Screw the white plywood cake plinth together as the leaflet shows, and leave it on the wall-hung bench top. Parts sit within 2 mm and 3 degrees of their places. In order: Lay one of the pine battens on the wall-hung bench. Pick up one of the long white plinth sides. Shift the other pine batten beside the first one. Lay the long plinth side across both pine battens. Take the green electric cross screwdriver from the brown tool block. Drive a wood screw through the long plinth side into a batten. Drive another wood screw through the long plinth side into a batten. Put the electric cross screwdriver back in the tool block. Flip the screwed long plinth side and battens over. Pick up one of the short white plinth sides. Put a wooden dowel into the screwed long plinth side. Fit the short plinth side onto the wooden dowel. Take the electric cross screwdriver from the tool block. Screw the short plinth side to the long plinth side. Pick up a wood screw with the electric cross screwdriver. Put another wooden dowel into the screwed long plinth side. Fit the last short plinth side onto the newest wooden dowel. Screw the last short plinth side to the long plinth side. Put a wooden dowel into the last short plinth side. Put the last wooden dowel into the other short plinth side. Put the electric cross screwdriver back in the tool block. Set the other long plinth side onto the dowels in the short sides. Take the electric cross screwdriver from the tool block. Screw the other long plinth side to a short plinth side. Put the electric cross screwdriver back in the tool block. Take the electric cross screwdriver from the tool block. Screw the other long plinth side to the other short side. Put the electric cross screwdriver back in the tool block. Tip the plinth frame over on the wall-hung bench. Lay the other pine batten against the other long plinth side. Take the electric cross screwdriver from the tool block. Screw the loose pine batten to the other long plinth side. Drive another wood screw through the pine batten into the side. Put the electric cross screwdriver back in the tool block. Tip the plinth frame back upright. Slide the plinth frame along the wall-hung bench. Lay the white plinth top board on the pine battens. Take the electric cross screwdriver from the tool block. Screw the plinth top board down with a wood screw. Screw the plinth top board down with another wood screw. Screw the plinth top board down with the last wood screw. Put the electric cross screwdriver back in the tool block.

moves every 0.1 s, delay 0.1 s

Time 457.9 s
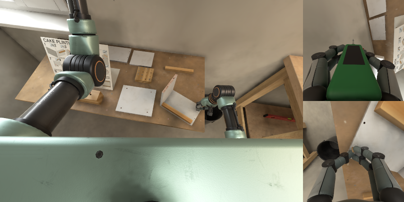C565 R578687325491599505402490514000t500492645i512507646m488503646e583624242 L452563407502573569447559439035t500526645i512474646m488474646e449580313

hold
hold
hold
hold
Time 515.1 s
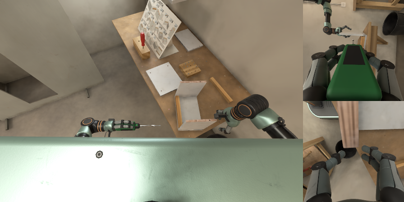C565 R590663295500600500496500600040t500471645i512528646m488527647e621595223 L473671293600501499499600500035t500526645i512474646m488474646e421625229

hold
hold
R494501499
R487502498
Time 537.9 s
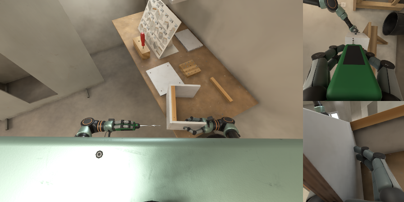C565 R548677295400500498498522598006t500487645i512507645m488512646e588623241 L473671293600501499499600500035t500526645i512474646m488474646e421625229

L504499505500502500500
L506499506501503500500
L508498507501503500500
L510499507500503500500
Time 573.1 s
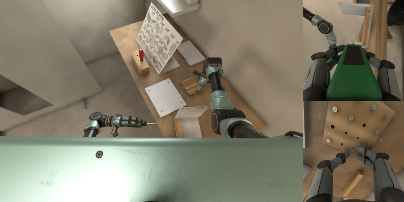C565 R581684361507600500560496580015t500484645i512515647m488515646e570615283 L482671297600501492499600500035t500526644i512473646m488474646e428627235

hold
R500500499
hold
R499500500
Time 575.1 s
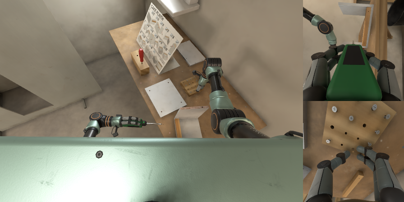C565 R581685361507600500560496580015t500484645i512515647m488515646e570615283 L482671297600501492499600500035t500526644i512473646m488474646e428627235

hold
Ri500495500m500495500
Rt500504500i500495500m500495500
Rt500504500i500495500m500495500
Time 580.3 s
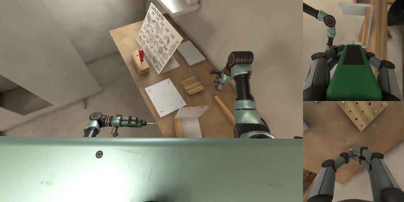C565 R599659350506600507523491597000t500492645i512507647m488503646e591616268 L482671297600501492499600500035t500526644i512473646m488474646e428627235

R528476482501482499500
R527476482502482500500
R527475481502481500500
R527475481502482500500
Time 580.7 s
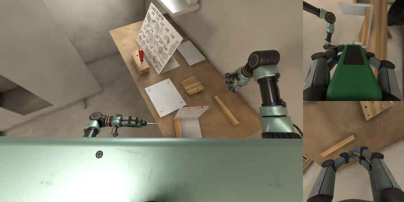C565 R611649343505599512496489599000t500492645i512507647m488503646e609608258 L482671297600501492499600500035t500526644i512473646m488474646e428627235

R526476483502483500500
R522479485501485500500
R518482487501487500500
R515485489501489500500
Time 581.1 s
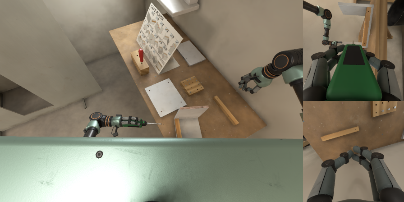C565 R622639336502599515468486594000t500492645i512507647m488503646e630585247 L482671297600501492499600500035t500526644i512473646m488474646e428627235

R510489492501493500500
R506492495501495500500
R502496497t500503499i500493497
R500498498
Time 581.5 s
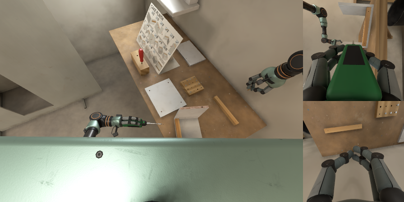C565 R626635333500599517460485590000t500492645i512507647m488503646e635574245 L482671297600501492499600500035t500526644i512473646m488474646e428627235

hold
hold
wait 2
R499498498
R498498498
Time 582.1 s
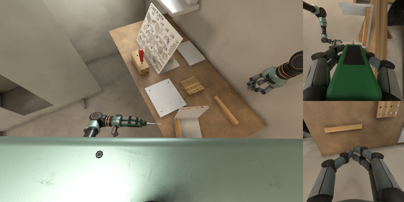C565 R626635333500599517459485590000t500492645i512506647m488503646e635572244 L482671297600501492499600500035t500526644i512473646m488474646e428627235

hold
hold
hold
B497501500
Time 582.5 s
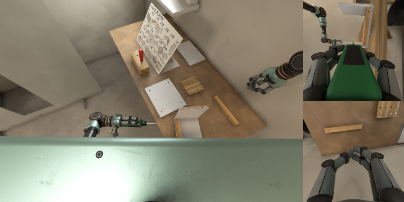C565 R626635333500599517459485590000t500492645i512506647m488503646e635572244 L482671297600501492499600500035t500526644i512473646m488474646e428627235

B489504499
R499498497500500500500 B477508498
B464512497
R498495493 B453516496
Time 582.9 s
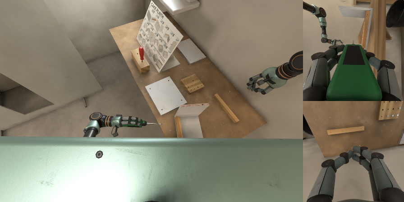C565 R626636332500599516459486590000t500492645i512506647m488503646e635571241 L482672295600501492499600500035t500526644i512473646m488474646e427627232

B446519495
B441521495
B439521495
B439521495
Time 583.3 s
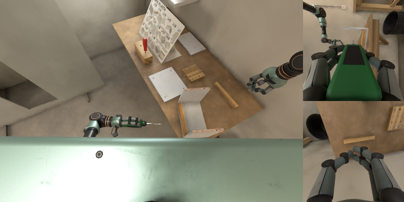C565 R626635333500599516459485590000t500492645i512506647m488503646e637571248 L482671296600501492499600500035t500526644i512473646m488474646e429627238

B445519495
B450518495
B459514496
B469511497
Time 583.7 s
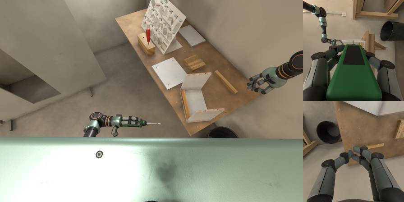C565 R627635333500599517459485590000t500492645i512506647m488503646e636573246 L482671298600501492499600500035t500526644i512473646m488474646e428627237

B481506499
hold
hold
hold
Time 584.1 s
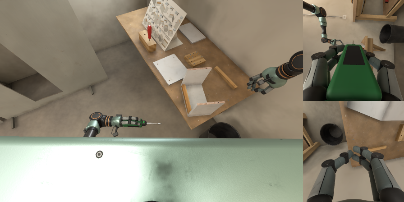C565 R626635333500599517459485590000t500492645i512506647m488503646e636573245 L482671297600501493499600500035t500526644i512473646m488474646e428627236

hold
hold
hold
hold
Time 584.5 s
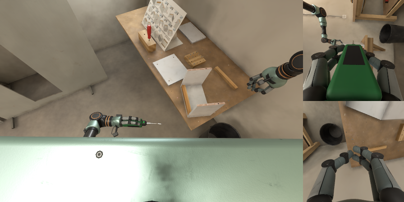C565 R626635333500599516459485590000t500492645i512506647m488503646e635572244 L482671297600501492499600500035t500526644i512473646m488474646e428627235

hold
hold
R496499498500497500500
R492499496500494499500
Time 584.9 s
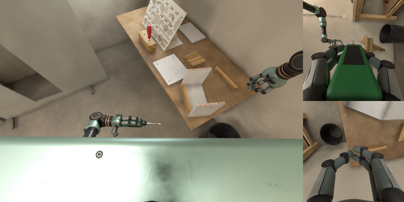C565 R626635333500599516459485590000t500492645i512506647m488503646e635573244 L482672297600501492499600500035t500526644i512473646m488474646e428627235

R487499494500490499500
R484499494500487499500
R481500493500484499500
R479501493500483499500 L499499499
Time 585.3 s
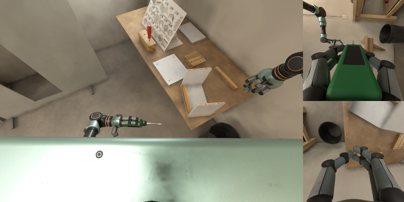C565 R621635331499599516445486582000t500492645i512506647m488503646e636572244 L482671297600501492499600500035t500526644i512473646m488474646e428627235

R478500493500482499500
R478500493500482498500
R478500492499481498500
R478500492499481499500
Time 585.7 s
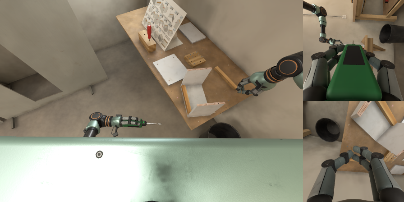C565 R611636328496599515422488561000t500492645i512506647m488503646e634576243 L482671297600501492499600500035t500526644i512473646m488474646e428627235

R479500493500482499500
R478500493500482499500
R478500492500482498500
R478501492500482498500
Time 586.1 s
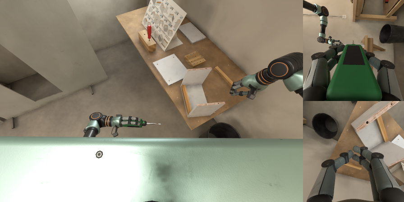C565 R603637326495599513410489541000t500492645i512506647m488503646e632581243 L482671297600501492499600500035t500526644i512473646m488474646e428627235

R479501493500483499500
R480500494499484499500
R482500494499485499500
R484500494500486499500
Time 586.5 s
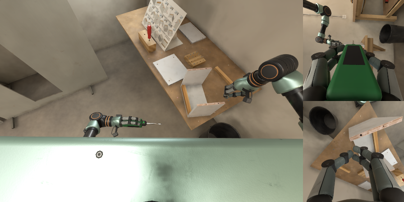C565 R594637323493599511402491518000t500492645i512506647m488503646e627591243 L482671297600501492499600500035t500526644i512473646m488474646e428627235

R486500495500488499500
R488500495500490499500
R490499496500492499500
R493499496500494499500
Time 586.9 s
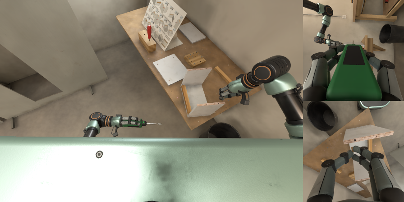C565 R589638322493599510400493501000t500492645i512506647m488503646e621598244 L482671297600501492499600500035t500526644i512473646m488474646e428627235

R494500497500496500500
R496500498500497500500
hold
hold
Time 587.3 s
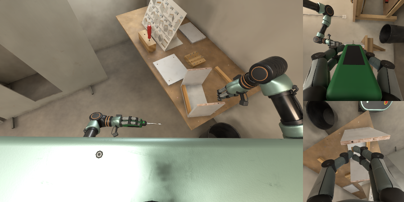C565 R587638321493599510400493495000t500492645i512506647m488503646e619601244 L482671297600501492499600500035t500526644i512473646m488474646e428627235

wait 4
R500500498499500500500
R500501497499500501500
R500503496498500502500
R500505494497500502500
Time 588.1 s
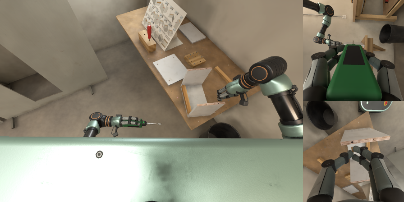C565 R587638321492599509400492495000t500492645i512506647m488503646e619601244 L482671297600501492499600500035t500526644i512473646m488474646e428627235

R499506494497500502500
R500505496498500502500
R500504497 Lt500458476i500532487m500535484
R500503498
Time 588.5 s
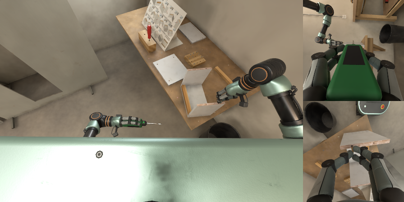C565 R587641319489599505401489496000t500492645i512506647m488503646e619601243 L482671297600501492499600500035t500526644i512473646m488474646e428627235

R499501499
hold
R499499500
R500500500
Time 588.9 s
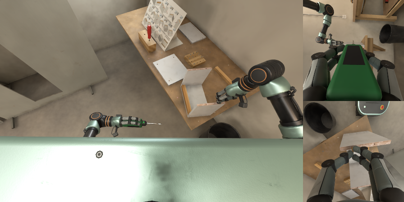C565 R587642319489599505401489496000t500492645i512506647m488503646e618602243 L482671297600501492499600500035t500526645i512473646m488474646e428627235

R500501499
hold
R499500499
R499500500
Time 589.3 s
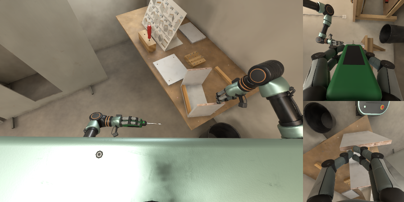C565 R587643319489599505401489496000t500491645i512506647m488503646e618602243 L482671297600501492499600500035t500526645i512473646m488474646e428627235

R499501499
hold
R500501499
hold
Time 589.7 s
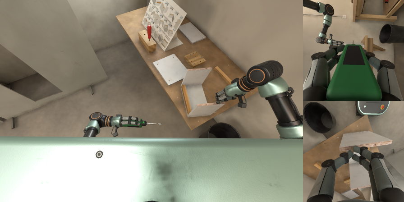C565 R587643319489599505401489496000t500491645i512506647m488503646e618603243 L482671297600501492499600500035t500526645i512473646m488474646e428627235

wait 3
Rt500502500i500497499
Rt500499500i500499500
Rt500498500i500502500m500502500
Rt500497500i500503500m500503500
Rt500496499i500504499m500505500
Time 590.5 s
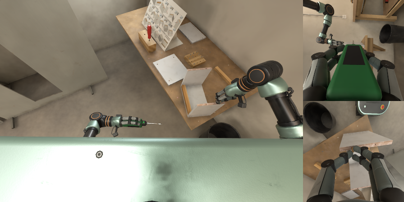C565 R587643319489599505401489496000t500490645i512508647m488504645e617603243 L482671297600501492499600500035t500526645i512473646m488474646e428627235

Rt500492500i500509500m500510501
Ri500509500m500512501
hold
Rt500497500
